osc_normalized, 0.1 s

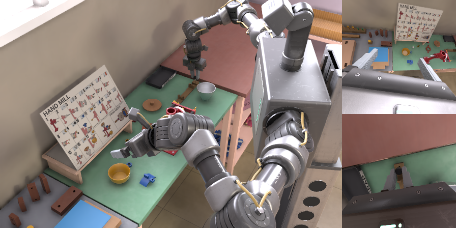R 359 -617 739, -8 -17 -98, -91 42 0, 18. L 511 272 1116, 60 -45 -66, -60 -80 0, 110. Base. Camera 318 1047 1908, 8 -75 -65, -99 -10 0

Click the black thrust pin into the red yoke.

[0.011, 0.042, 0.073, 0.044, -0.010, -0.017, 0.86, 0.000, 0.000, 0.000, 0.000, 0.000, 0.000, -1.00, 0.000, 0.000, 0.000]
